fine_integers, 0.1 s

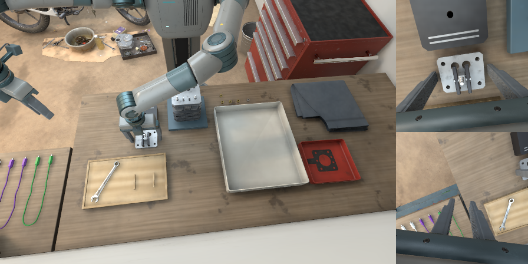R 559 -510 227, 0 0 -100, 52 85 0, 33. L 593 -211 14, 0 0 -100, 2 100 0, 113. Base. Camera 973 -44 813, -43 7 -90, 12 99 2
55872,-51033,22661,8470,30236,-41,3313,59295,-21072,1375,308,31369,-40,11300,0,0,0

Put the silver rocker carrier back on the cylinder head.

55881,-51039,22651,8472,30242,-39,3313,59333,-21065,1354,304,31371,-37,7900,-3,-16,0
